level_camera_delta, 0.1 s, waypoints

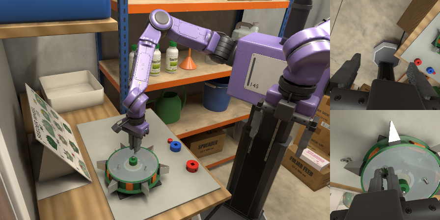R -74 654 781, 0 100 0, 84 0 -54, 13. L 282 348 467, 0 100 0, -79 0 61, 94. Base. Camera 770, 4 52 85, 100 -7 0

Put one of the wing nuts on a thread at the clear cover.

R501506500500500499487 L501501500 B501500500
